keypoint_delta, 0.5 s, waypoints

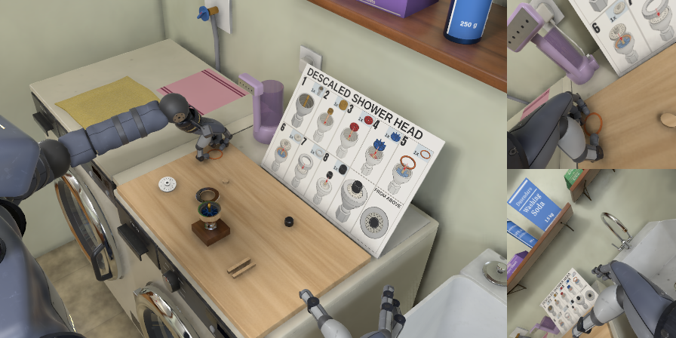R 134 615 454, -8 10 99, 100 7 7, 96, tips 15 -12 123, 21 106 124, 4 106 125, -13 107 122, -28 104 102. L -106 912 1141, 0 100 0, -72 0 -69, 24, tips 16 -20 107, 16 -73 108, 6 -44 73, -10 -40 64, -21 -39 58. Camera 930, 0 64 76, 100 0 0

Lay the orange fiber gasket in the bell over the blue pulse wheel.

R500500500 L501455460511499510490499488t501496499i501504499m500500495r500500496l501500496
